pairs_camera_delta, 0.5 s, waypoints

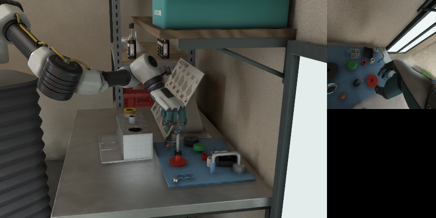R 31 64 1147, 0 96 30, 80 18 -58, 27, tips 15 26 125, 24 68 125, 6 68 125, -10 40 66, -21 39 59. Base. Camera 517, 0 -96 -29

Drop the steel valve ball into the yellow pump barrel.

position x=+6 y=+106 z=-124 rotation rx=-0.5 ry=+29.6 rz=+8.6 grip=+1 thumb thumb_x=+0 thumb_y=+0 thumb_z=+0 index index_x=+0 index_y=+0 index_z=+1 middle middle_x=+0 middle_y=+0 middle_z=+0 ring ring_x=+0 ring_y=+1 ring_z=+0 little little_x=+0 little_y=+0 little_z=+0
